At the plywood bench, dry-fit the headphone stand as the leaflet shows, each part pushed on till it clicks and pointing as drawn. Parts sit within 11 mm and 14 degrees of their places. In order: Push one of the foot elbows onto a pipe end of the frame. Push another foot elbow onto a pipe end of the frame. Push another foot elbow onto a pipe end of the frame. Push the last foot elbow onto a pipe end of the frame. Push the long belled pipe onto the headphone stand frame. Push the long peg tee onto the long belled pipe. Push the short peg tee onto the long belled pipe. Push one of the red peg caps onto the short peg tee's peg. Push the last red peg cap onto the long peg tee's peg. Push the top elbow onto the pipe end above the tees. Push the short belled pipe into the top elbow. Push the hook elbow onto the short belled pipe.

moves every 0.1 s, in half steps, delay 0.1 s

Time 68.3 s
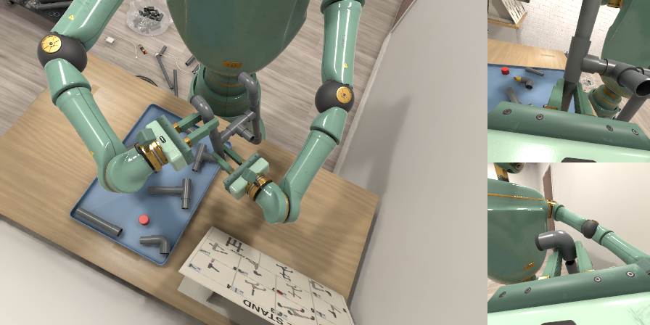C568 R502650336580491560557479421025e422646365 L506686333433522571572494569020e575656356

R502506508496488501500
R503512512492478500500
R506512507494484499500
R505508503498494500500
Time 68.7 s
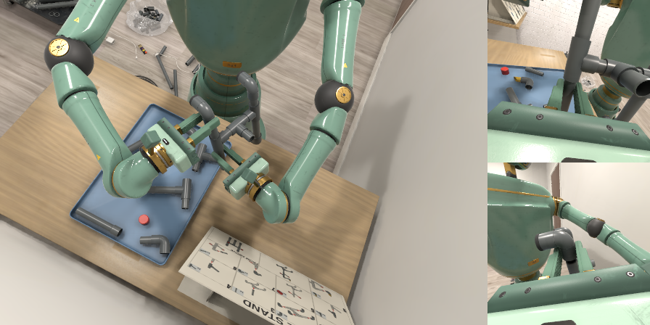C568 R503652338574493567564476427025e426646364 L506686333433523571572494569020e575656356

R500510502e505496497
R502512502
R504512499
R504512499
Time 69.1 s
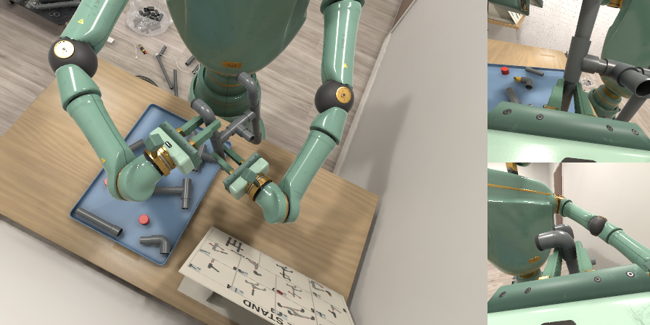C568 R503655337573493568565477428025e429646362 L506686333433523571572494569020e575656356

hold
hold
hold
R500504502
R502508500
